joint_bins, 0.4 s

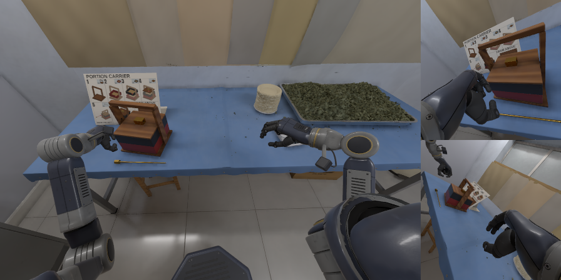R joints 93 37 -54 114 88 -78 -38, 431 -301 985, 44 30 -85, 69 49 53, 26, tips 15 27 124, 23 67 125, 6 67 125, -10 40 66, -22 39 60. L joints 27 34 -15 96 16 -77 12, 601 287 917, 28 -17 -94, -94 -25 -23, 11, tips 17 -27 106, 18 -62 107, 6 -43 74, -10 -40 66, -21 -39 59. Torso joints 520. Base. Head -12 47. Camera 111 -17 1381, 67 -14 -73, -21 -98 0

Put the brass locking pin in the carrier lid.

128 128 128 128 128 128 128 68 128 128 128 128 128 128 128 128 128 128 128 128 128 128 128 142 134 122 116 160 121 62 24 128 127 128 127 127 128 128 128 128 128 128 128 128 128 129 128 128 128 128 128 128
